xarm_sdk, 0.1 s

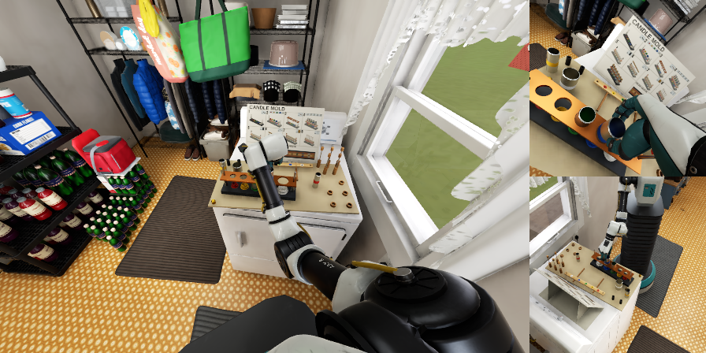R 562 -300 1066, 2 1 -100, 87 -50 1, 34, tips 15 23 124, 24 72 125, 6 72 125, -10 42 56, -22 42 51. Base. Head -26 43. Camera 67 -40 1558, 66 -32 -69, -44 -90 0
arm.set_servo_cartesian([562.3, -299.8, 1066.0, 179.1, -1.1, 60.3])
arm.set_gripper_position(303)
arm.move_thumb(15.0, 22.9, 123.9)
arm.move_index(24.1, 72.3, 125.3)
arm.move_middle(6.3, 71.9, 124.8)
arm.move_ring(-10.4, 42.2, 55.9)
arm.move_little(-22.1, 41.7, 50.8)
base.move(0.0, 0.0, 0.0)
head.move(-25.8, 43.1)

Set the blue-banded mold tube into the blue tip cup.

arm.set_servo_cartesian([562.8, -299.6, 1047.3, 179.0, -1.1, 60.3])
arm.set_gripper_position(174)
arm.move_thumb(17.0, 36.0, 120.9)
arm.move_index(23.1, 64.3, 123.3)
arm.move_middle(5.5, 65.8, 122.7)
arm.move_ring(-10.7, 42.2, 55.8)
arm.move_little(-21.6, 41.8, 51.0)
base.move(0.1, 0.0, 0.0)
